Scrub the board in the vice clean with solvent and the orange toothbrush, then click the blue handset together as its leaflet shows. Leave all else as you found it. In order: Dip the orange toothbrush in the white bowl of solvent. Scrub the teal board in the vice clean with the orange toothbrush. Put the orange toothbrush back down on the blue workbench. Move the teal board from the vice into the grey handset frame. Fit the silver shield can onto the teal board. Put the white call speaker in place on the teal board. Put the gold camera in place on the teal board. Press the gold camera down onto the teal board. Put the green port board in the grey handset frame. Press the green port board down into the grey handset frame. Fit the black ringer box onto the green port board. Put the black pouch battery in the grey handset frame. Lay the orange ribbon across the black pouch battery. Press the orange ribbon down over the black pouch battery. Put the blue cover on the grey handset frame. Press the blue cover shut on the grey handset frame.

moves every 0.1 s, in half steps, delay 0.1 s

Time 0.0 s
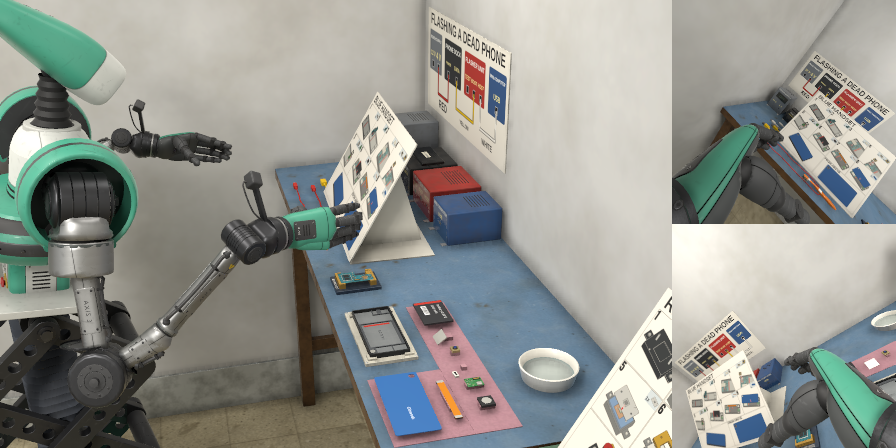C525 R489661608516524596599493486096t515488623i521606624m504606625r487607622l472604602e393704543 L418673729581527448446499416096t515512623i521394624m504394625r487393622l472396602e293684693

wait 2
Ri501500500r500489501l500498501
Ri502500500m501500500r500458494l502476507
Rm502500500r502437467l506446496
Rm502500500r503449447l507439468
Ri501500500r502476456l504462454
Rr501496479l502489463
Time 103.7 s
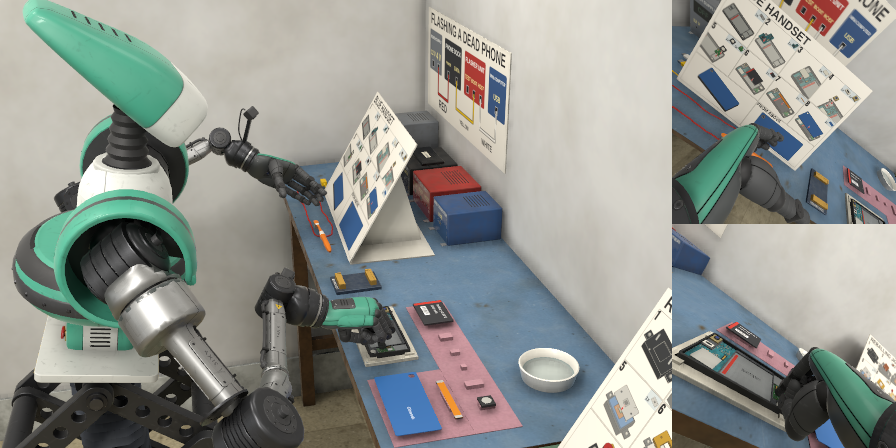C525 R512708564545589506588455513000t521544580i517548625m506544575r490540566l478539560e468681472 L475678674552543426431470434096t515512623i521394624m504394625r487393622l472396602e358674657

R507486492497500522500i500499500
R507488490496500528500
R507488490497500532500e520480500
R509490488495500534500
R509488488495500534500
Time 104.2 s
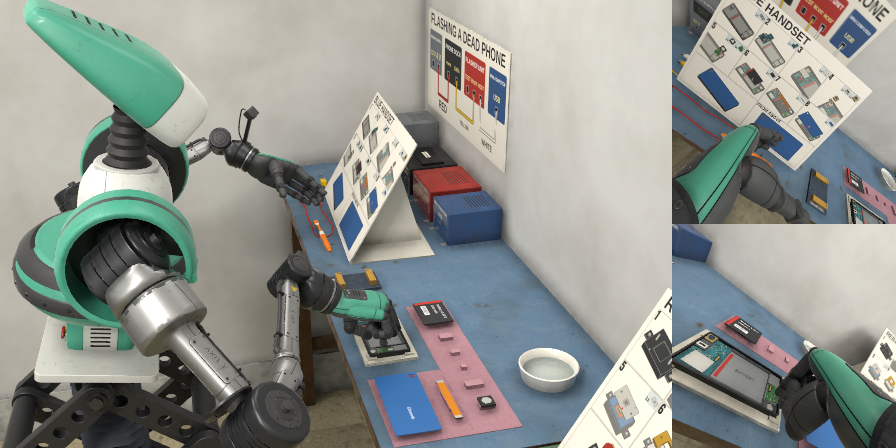C525 R513705562526597504596474514000t521544580i517548625m506544575r490540566l478539560e471678472 L475678674552543426431470434096t515512623i521394624m504394625r487393622l472396602e358674657

R507490490497500532500
R506492491496498528500
R504494495498498517500
R502496499499500506500
hold
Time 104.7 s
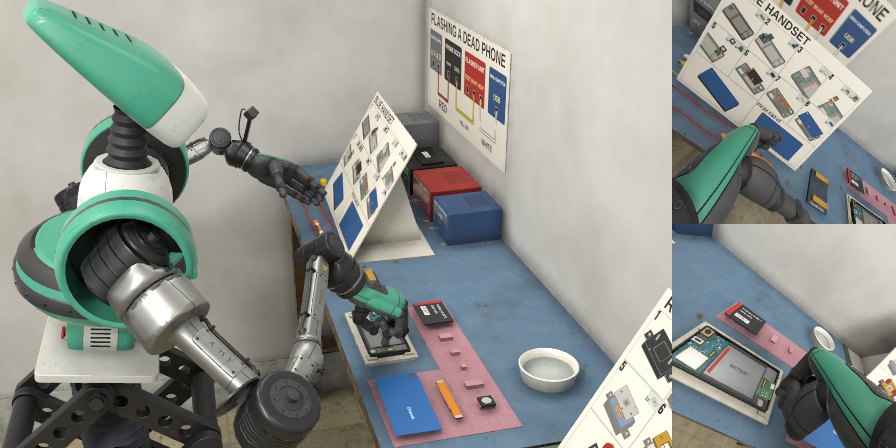C525 R514703560501600501599499515000t521544580i517548625m506544575r490540566l478539560e474675473 L475678674552543426431470434096t515512623i521394624m504394625r487393622l472396602e358674657

hold
R497504502502500486500
R492508506504500472500
R490508507504500465500
R492508509504500462500
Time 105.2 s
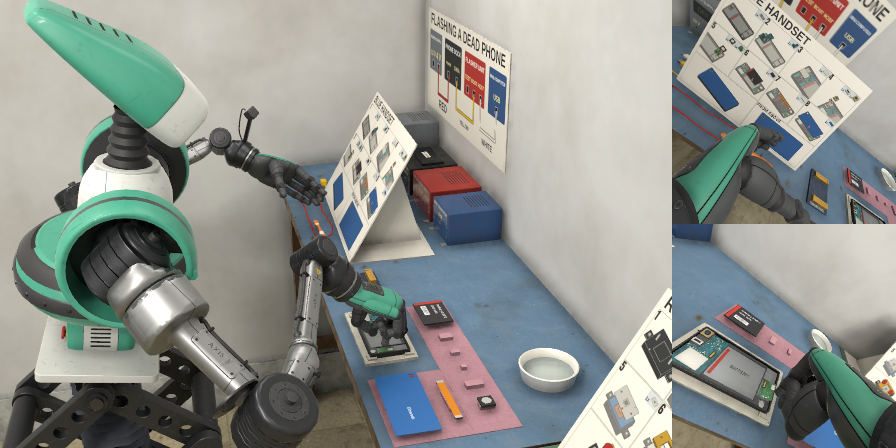C525 R513704560510599502598490515000t521544580i517548625m506544575r490540566l478539560e473676472 L475678674552543426431470434096t515512623i521394624m504394625r487393622l472396602e358674657

R492510509506500461500
R492512509505500464500e485512494
R493510508504500472500e490508497
R496508505503500480500
R497506502
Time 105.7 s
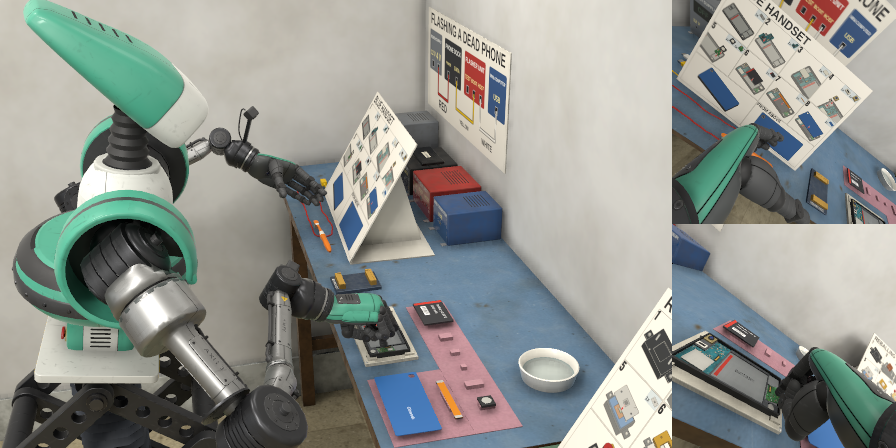C525 R513706563541591506590458514000t521544580i517548625m506544575r490540566l478539560e469679471 L475678674552543426431470434096t515512623i521394624m504394625r487393622l472396602e358674657

R498506501
R500506500
R500504500
R500504500
R500504503
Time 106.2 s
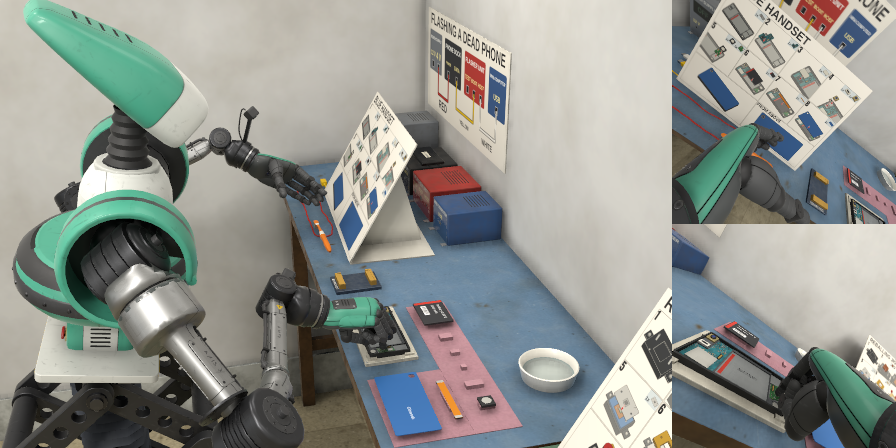C525 R512707563545589506588455514000t521544580i517548625m506544575r490540566l478539560e468680470 L475678674552543426431470434096t515512623i521394624m504394625r487393622l472396602e358674657

hold
R498502504
R499502506i500499500
R499502506
R498502501
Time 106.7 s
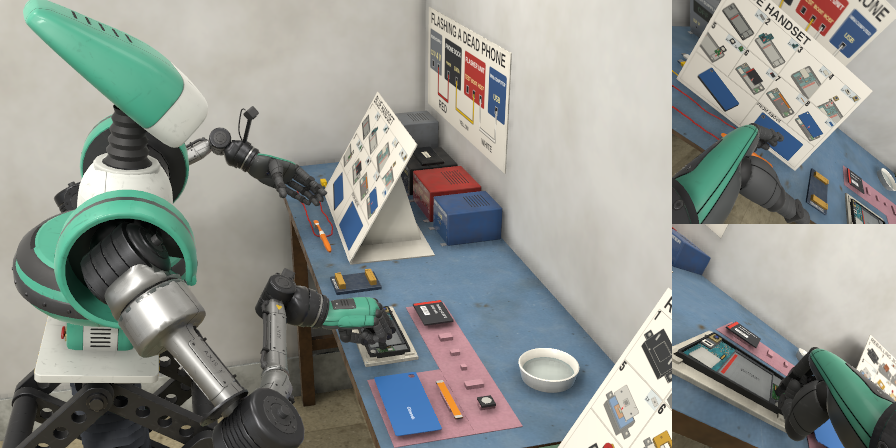C525 R512708564545589506588455514000t521544580i517548625m506544575r490540566l478539560e468681472 L475678674552543426431470434096t515512623i521394624m504394625r487393622l472396602e358674657

R497502500
hold
R503502500
R506502501
R506502501
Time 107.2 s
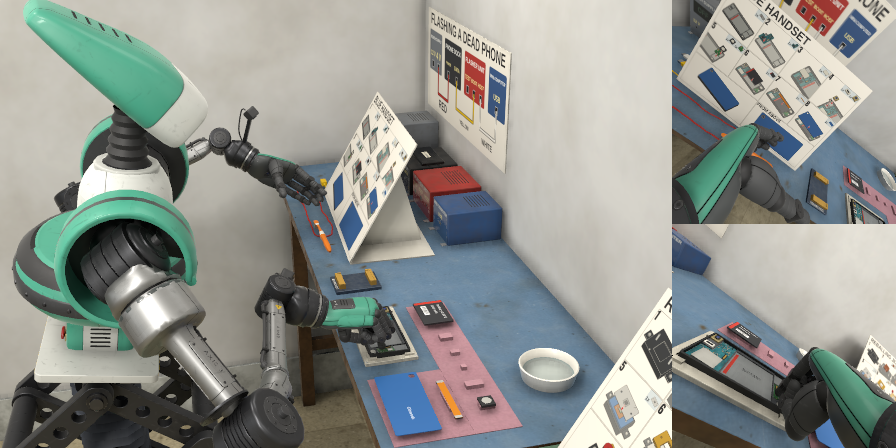C525 R512708564545589506588455514000t521544580i517547624m506544575r490540566l478539560e468681472 L475678674552543426431470434096t515512623i521394624m504394625r487393622l472396602e358674657

R502502499
R499502498
hold
Ri500501500
hold
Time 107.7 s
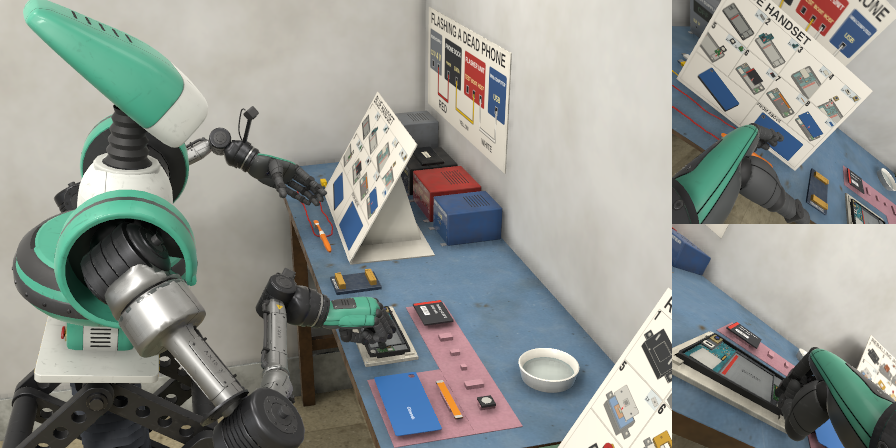C525 R512708564545589507588455514000t521544580i517547624m506544575r490540566l478539560e468681472 L475678674552543426431470434096t515512623i521394624m504394625r487393622l472396602e358674657

Ri500502501
R500500500
R499494498
R502488499500500503500
R505486496498502511500
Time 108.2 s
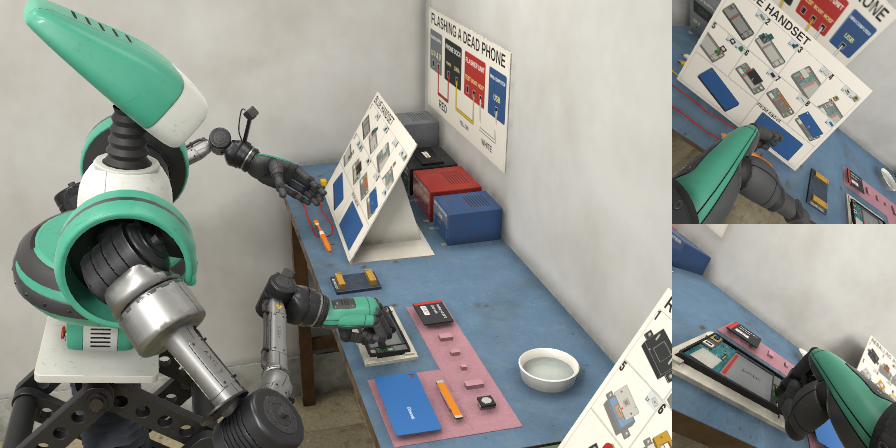C525 R512708564545589506588455514000t521544580i518548625m506544575r490540566l478539560e468681472 L475678674552543426431470434096t515512623i521394624m504394625r487393622l472396602e358674657

R505486494498502521500i499500500
R506488491496500528500
R507488490495500534500e518480501
R509488488495500534500e520480503
R509488488495500534500e518484504
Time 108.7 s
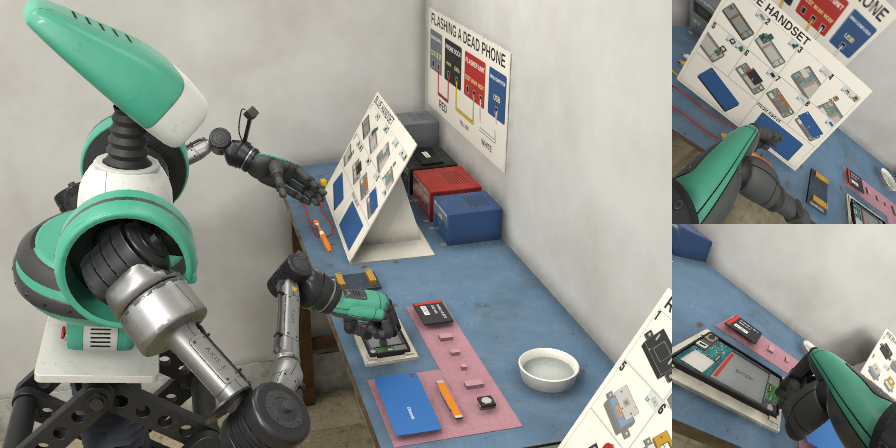C525 R513705562526597503596474514000t521544580i517548625m506544575r490540566l478539560e471678472 L475678674552543426431470434096t515512623i521394624m504394625r487393622l472396602e358674657

R507492490495500534500
R506492491496500528500
R504494495498500517500
hold
hold
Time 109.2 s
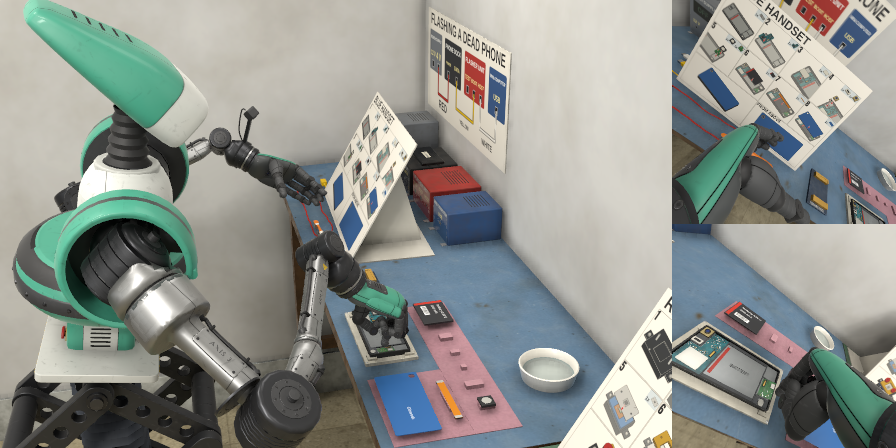C525 R514703560500600500599500514000t521544580i517548625m506544575r490540566l478539560e474675474 L475678674552543426431470434096t515512623i521394624m504394625r487393622l472396602e358674657

hold
R510508493502494499500
R516516488502488499500
R513518490500490500500
R504514499
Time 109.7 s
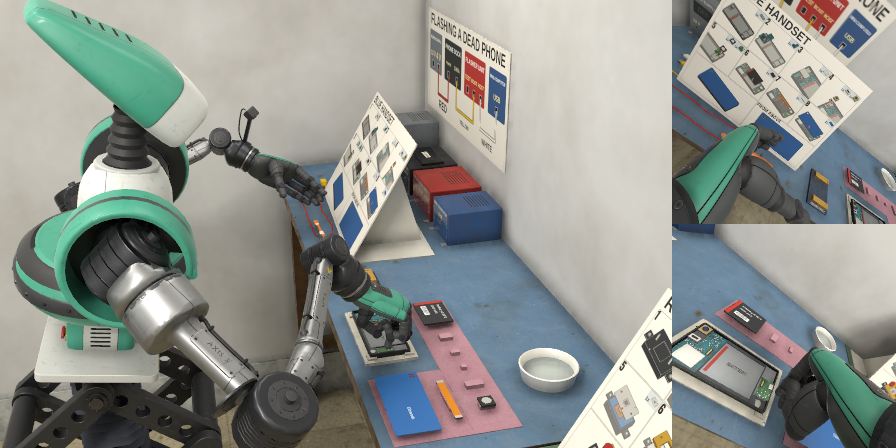C525 R515704559500600500599500517000t521544580i517548625m506544575r490540566l478539560e473675472 L475678674552543426431470434096t515512623i521394624m504394625r487393622l472396602e358674657

R499508506
hold
R498500504
R498498504
R498498504
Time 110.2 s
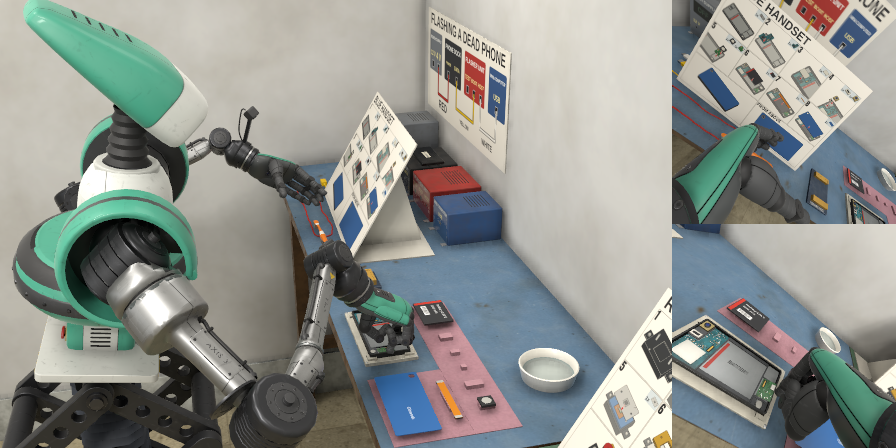C525 R516707559500600500598500520000t521544580i517548625m506544575r490540566l478539560e473675472 L475678674552543426431470434096t515512623i521394624m504394625r487393622l472396602e358674657

R500498503
R501496502
R500492500
R499490496
R501486494
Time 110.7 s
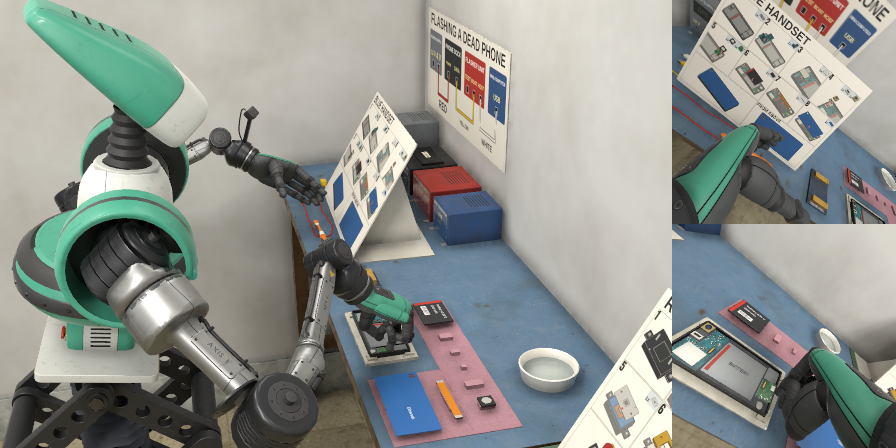C525 R516706560500600500598500520000t521544580i517548625m506544575r490540566l478539560e473675472 L475678674552543426431470434096t515512623i521394624m504394625r487393622l472396602e358674657

R503478490
R502474489
R501482492
hold
hold
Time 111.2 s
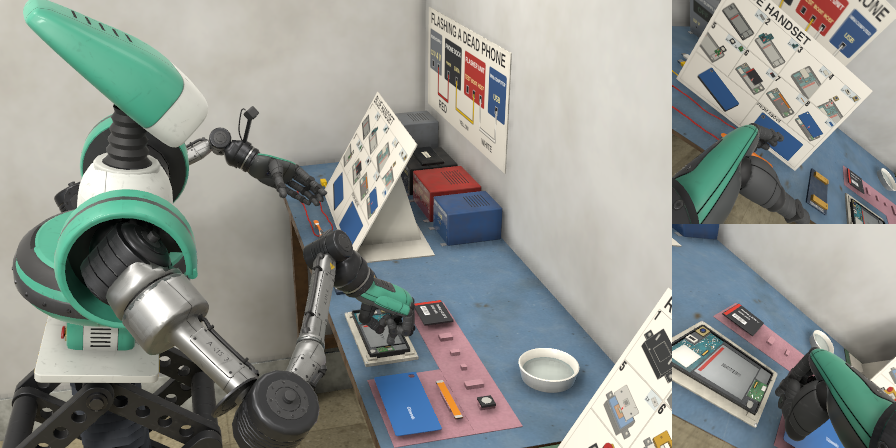C525 R516701557500600500598500520000t521544580i517548625m506544575r490540566l478539560e474674471 L475678674552543426431470434096t515512623i521394624m504394625r487393622l472396602e358674657

hold
hold
R500514503
R499526506
R499528506
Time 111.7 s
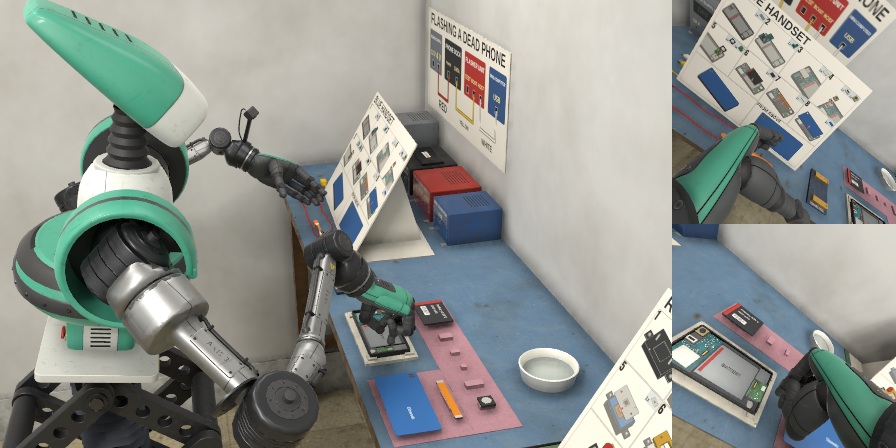C525 R516702558500600500598500520000t521544580i517548625m506544575r490540566l478539560e474674471 L475678674552543426431470434096t515512623i521394624m504394625r487393622l472396602e358674657

R499522506
R499512506
R498504504
R500500503
R500500503
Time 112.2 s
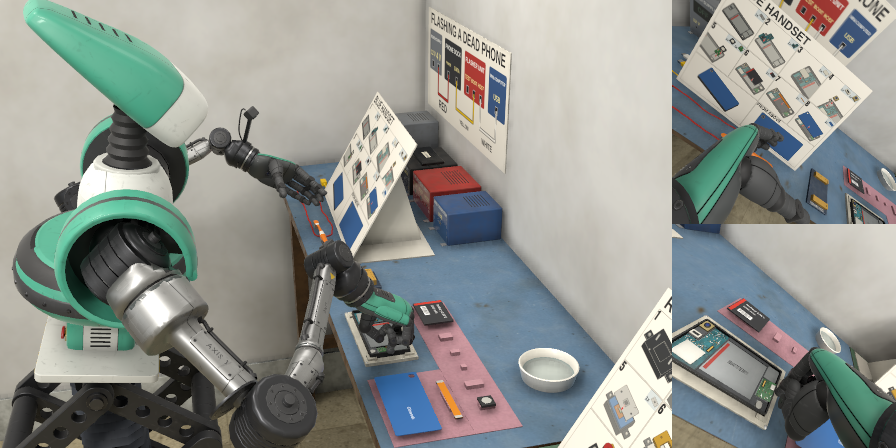C525 R516707559500600500598500520000t521544580i517548625m506544575r490540566l478539560e473676472 L475678674552543426431470434096t515512623i521394624m504394625r487393622l472396602e358674657

R499498506
hold
R499500506
R498500507
hold
